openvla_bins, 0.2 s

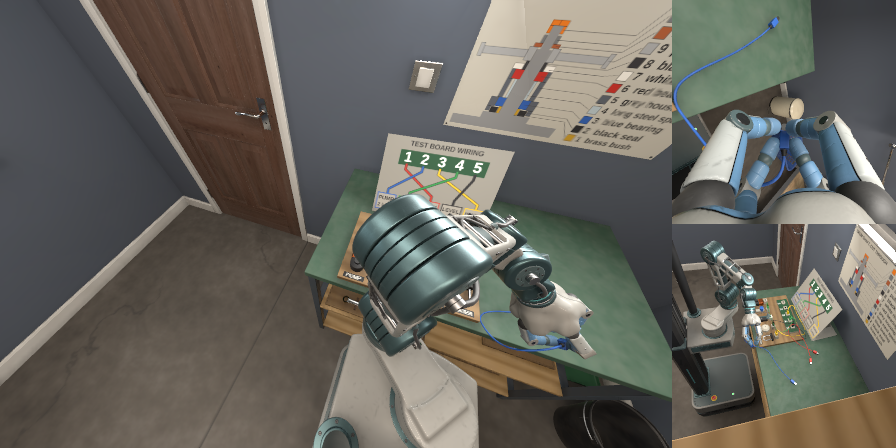R 477 234 474, 67 65 36, 7 43 -90, 21, tips 0 -19 156, 17 0 155, 0 21 157, -20 0 157. Base. Head 20 52. Camera 705, 0 -61 -79

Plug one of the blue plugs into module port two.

84 118 136 106 99 117 10 128 128 128 128 128 128 128 128 128 128 128 128 128 128 128 128 128
